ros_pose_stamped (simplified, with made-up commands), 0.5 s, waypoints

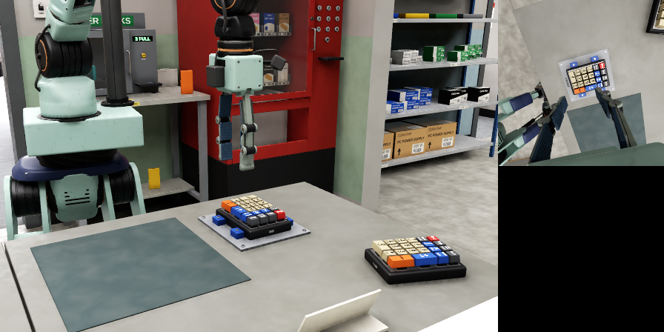R 488 255 137, 1 0 -100, 99 13 1, 67. Camera 1341 -91 385, -88 38 -28, 40 92 0
pose: {position: {x: 0.4881, y: 0.2547, z: 0.1365}, orientation: {x: 0.658, y: 0.753, z: 0.002, w: 0.003}}
gripper: {position: 0.0667}

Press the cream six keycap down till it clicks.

pose: {position: {x: 0.4621, y: 0.2394, z: 0.1806}, orientation: {x: 0.658, y: 0.753, z: 0.001, w: -0.001}}
gripper: {position: 0.0697}
